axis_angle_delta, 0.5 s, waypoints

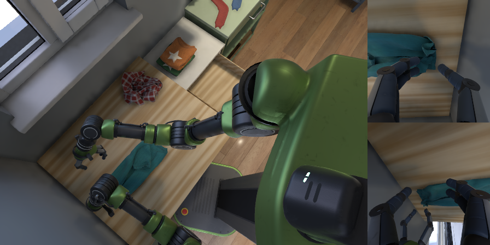R 625 -39 888, -3 25 -97, -61 -77 -18, 69, tips 0 -44 146, 12 43 146, -12 43 147. L 532 107 851, 2 0 -100, 57 82 1, 36, tips 0 27 146, 12 -26 146, -12 -26 147. Base. Camera 235 4 1918, 3 -28 -96, -98 -20 3

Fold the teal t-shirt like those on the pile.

right position: 0.0 0.0 0.0; gripper: 7.0; thumb: 0.0 0.0 0.0; index: 0.0 0.0 0.0; middle: 0.0 0.0 0.0
left position: -0.1 -0.1 0.2; rotation: 0.06 0.16 0.99 6.9; gripper: 3.6; thumb: 0.0 0.0 0.0; index: 0.0 0.0 0.0; middle: 0.0 0.0 0.0
base: 0.0 0.0 0.0
